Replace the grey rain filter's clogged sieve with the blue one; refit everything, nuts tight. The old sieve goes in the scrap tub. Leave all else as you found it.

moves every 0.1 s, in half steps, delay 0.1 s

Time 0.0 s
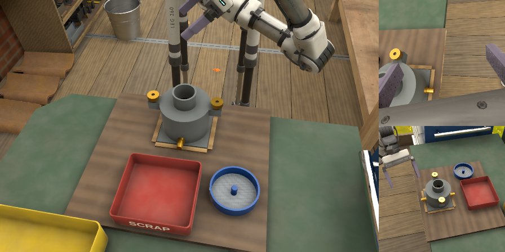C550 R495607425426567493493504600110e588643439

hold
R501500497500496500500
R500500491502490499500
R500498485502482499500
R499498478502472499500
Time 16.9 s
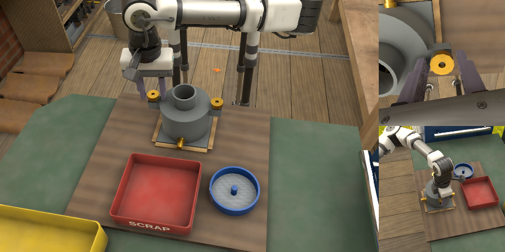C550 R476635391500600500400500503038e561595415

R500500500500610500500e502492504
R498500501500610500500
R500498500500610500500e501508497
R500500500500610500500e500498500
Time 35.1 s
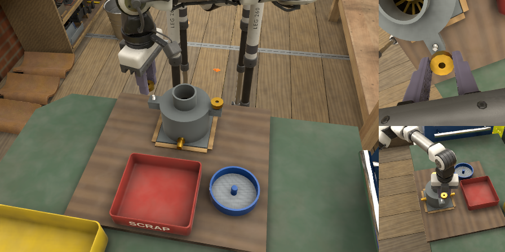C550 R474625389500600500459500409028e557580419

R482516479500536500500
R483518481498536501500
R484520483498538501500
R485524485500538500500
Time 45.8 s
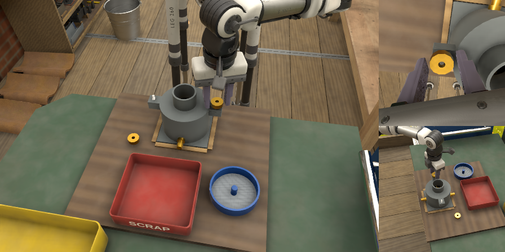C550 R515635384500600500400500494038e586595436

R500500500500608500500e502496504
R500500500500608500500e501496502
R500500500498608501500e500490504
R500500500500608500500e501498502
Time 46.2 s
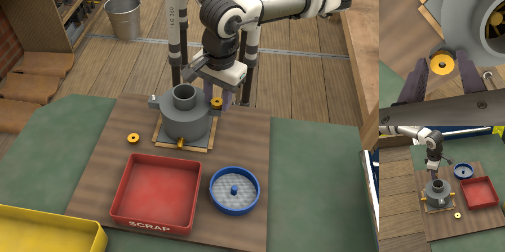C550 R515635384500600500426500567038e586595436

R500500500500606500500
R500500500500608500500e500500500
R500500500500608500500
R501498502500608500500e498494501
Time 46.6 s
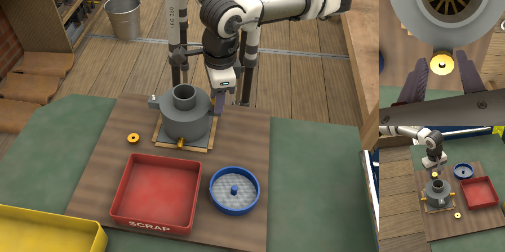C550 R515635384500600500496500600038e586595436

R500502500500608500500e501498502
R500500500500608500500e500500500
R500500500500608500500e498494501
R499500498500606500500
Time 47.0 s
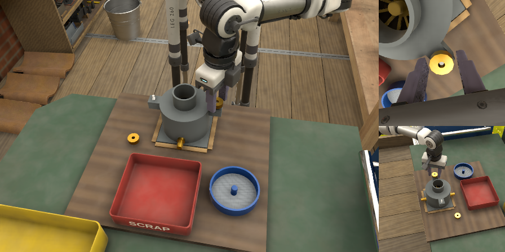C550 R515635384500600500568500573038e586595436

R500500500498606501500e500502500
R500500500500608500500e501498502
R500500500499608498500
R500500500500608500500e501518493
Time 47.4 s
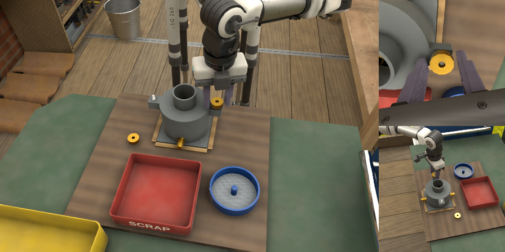C550 R515635384500600500600500503038e586595436

R500502500500604500480e501498502
R500500500500580500500
R500500500500550500500
R500500500500524500500
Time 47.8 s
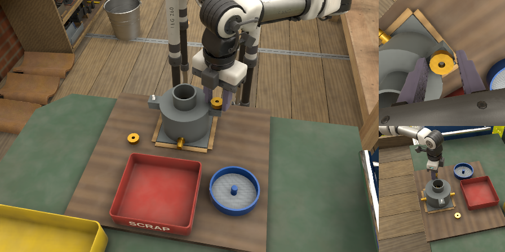C550 R515635384500600500577500437038e586596436

hold
hold
hold
hold
R500500500500456500500
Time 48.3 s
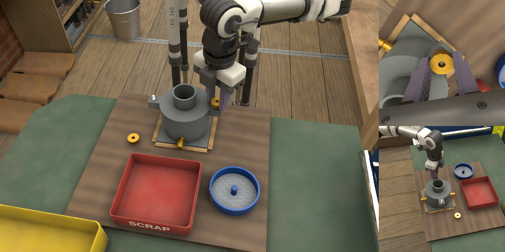C550 R515635384500600500570500429029e586597435

R500500500500410500500e500464515
R500500500500390500500
R500500500500390500500
R500500500500390500500
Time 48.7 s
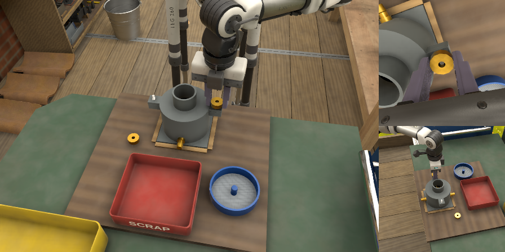C550 R515635384500600500599500483029e586592437

R500500500500390500500
R500500500500390500500e498488505
R500500500500390500500e500500500
R500500500501390502500e501506497
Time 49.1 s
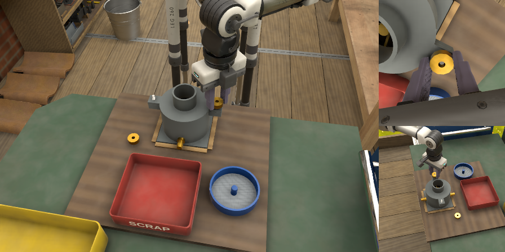C550 R515635384500600500580500560029e585586440

R500500500501390502500e500500500
R500500500500390500500e501506497
R500500500500390500500
R500500500500390500500e500500500
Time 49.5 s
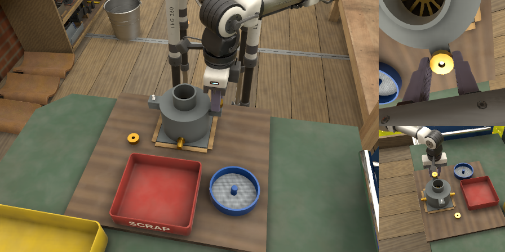C550 R515635384500600500513500599029e585586440

R500500500500390500500
R500500500500390500500e501506497
R500500500500390500500e502504499
R500500500501390502500e504510498
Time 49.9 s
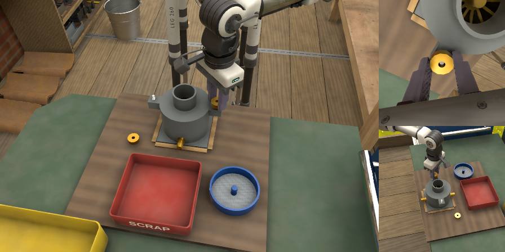C550 R515635384500600500437500578029e585585440

R500500500501388502500e501498502
R500500500500390500500e501506497
R500500500500390500500e500500500
R500500500500390500500e501506497
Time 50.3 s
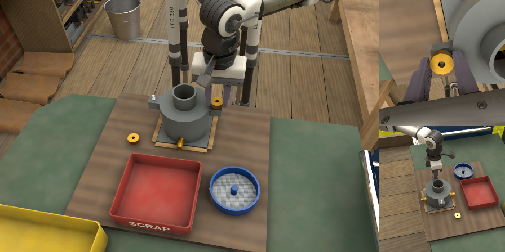C550 R515635384500600500400500508029e585586440

R500500500500390500500e499494503
R500500500500390500500e501498502
R500500500500388500500e501498502
R500500500501390502500e503504501
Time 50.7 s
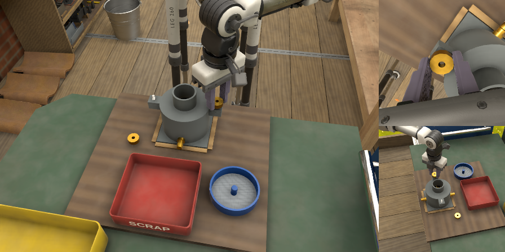C550 R515635384500600500426500433029e585586440

R500500500501390502500e501500502
R500500500500390500500
R500500500500394500510e495478509
R502500499500418500509
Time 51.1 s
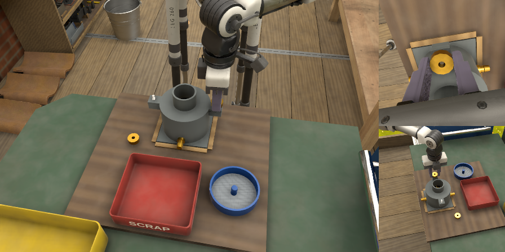C550 R515635384500600500487500401029e584584440

R502500499500456500500e499494503
R500500500500520500500
R500500500500578500500
R500500500499606498500
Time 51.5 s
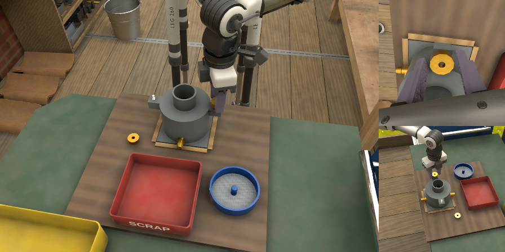C550 R515635384500600500509500400039e584583441

R500500500500610500500e507546482
R498500501500610500500
R500502500500610500500
R500500500500612500500e501518493
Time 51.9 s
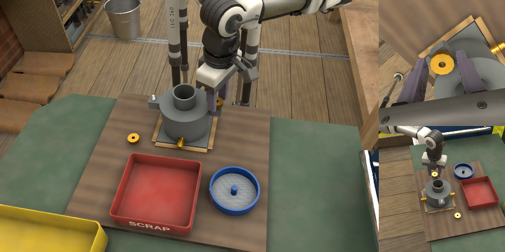C550 R515635384500600500442500419038e586592437

R500500500500612500500e499504498
R500500500498610501500e499504498
R500500500498610501500e501498502
R500500500500610500500
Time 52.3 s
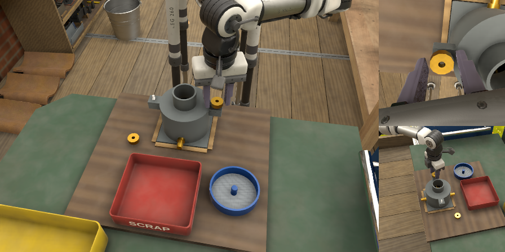C550 R515635384500600500400500497038e586595436

R500500500500610500500e498494501
R499500498500610500500
R500498500497610499500e499492503
R500500500500610500500e501496502
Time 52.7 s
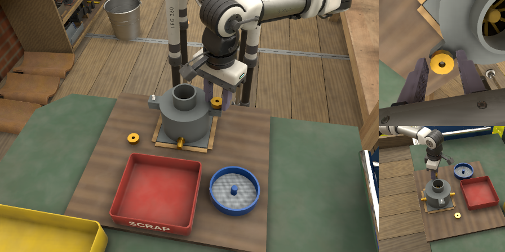C550 R515635384500600500429500570038e586595436

R500500500500610500500e500500500
R500502500500612500500e497498499
R500500500500612500500
R500498500500610500500e501496502
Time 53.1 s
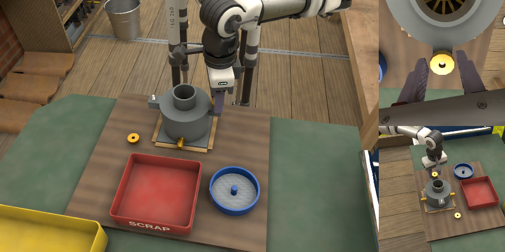C550 R515635384500600500503500600038e586594436

R500500500500610500500e501498502
R500500500500610500500e499492503
R500502500500610500500e500500500
R500500500500610500500e498504496
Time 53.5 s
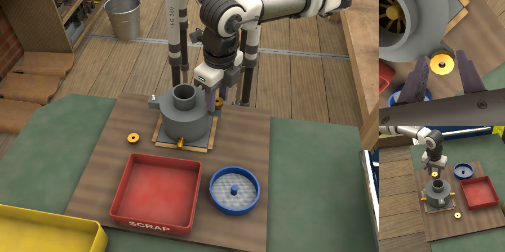C550 R515635384500600500574500567038e586594436

R500500500500610500500e501498502
R500500500500610500500
R500500500498610501500e500502500
R500500500498612501500e501498502
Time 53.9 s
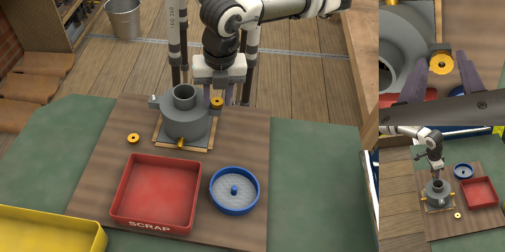C550 R515635384500600500600500493038e586595436

R500500500499606498480
R500500500499580498500
R500502500500552500500
R500500500500526500500
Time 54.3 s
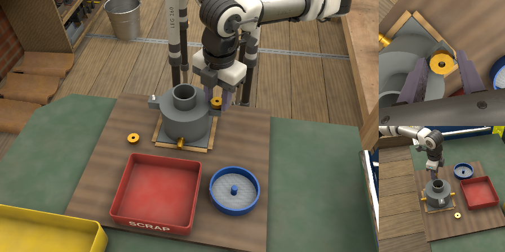C550 R515635384500600500574500432032e586597435

hold
hold
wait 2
R500500500500454500500
R500498500500410500500
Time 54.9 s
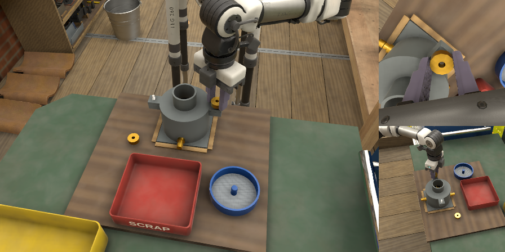C550 R515635384500600500569500427029e586598435

R500498500500392500500e498458516
R500498500500390500500
R500498500500388500500
R500498500500388500500
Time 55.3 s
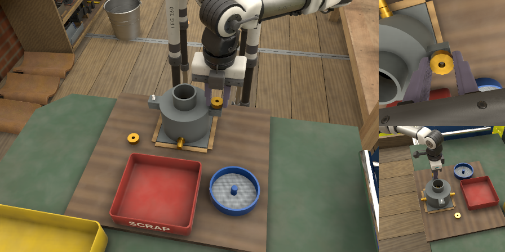C550 R515635384500600500600500491029e586591438

R500498500501390502500e496476511
R500498500501390502500e498488505
R500498500500390500500e500502500
R500498500500390500500e500502500
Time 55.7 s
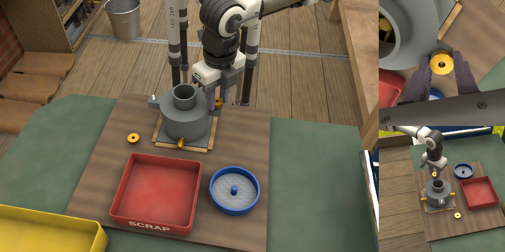C550 R515635384500600500575500566029e585585440

R500498500500390500500e502504499
R500498500500388500500e501498502
R500498500500388500500e502502499
R500498500500390500500e500500500
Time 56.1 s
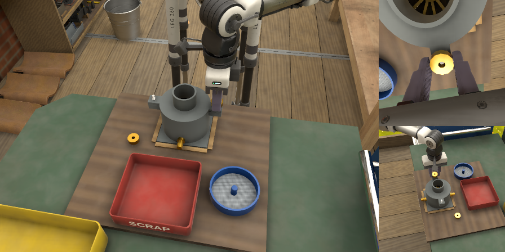C550 R515635384500600500503500600029e585586440

R500498500500390500500e502504499
R500498500500390500500e501500502
R500498500500390500500e502504499
R500498500500388500500e501498502
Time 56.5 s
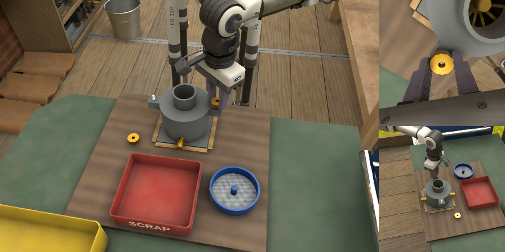C550 R515635384500600500430500571029e585586440

R500498500500388500500e498488505
R500498500500390500500e502496504
R500498500500390500500e501498502
R500498500500390500500e502504499
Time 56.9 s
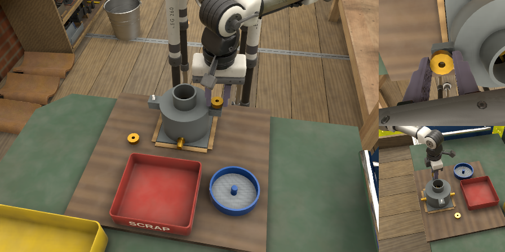C550 R515635384500600500400500498029e585585440

R500498500500388500500e501498502
R500498500500388500500e502502499
R500498500500390500500e501498502
R500498500500390500500e502504499
